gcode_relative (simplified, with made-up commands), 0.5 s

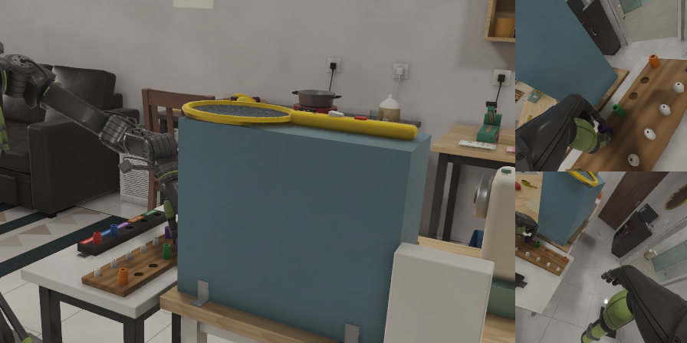R 482 -124 287, 0 0 -100, 100 0 0, 96, tips 15 -12 123, 21 106 124, 4 106 125, -13 107 122, -28 104 102. L 661 211 37, 3 -2 -100, -97 25 -4, 6, tips 15 -31 125, 15 -62 126, 7 -43 74, -10 -40 66, -21 -39 59. Base. Camera 1472 -647 538, -55 79 -27, 81 58 4

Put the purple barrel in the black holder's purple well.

T2 G91 G1 X-0.3 Y0.1 Z0.4 A0.0 B0.0 C0.0 S0.0
T2 M100 (thumb) 0.8 -5.4 -2.6
T2 M100 (index) 1.1 5.2 -2.5
T2 M100 (middle) 0.0 0.0 -3.1
T2 M100 (ring) 0.0 0.0 -3.3
T2 M100 (little) 0.4 0.1 -1.5
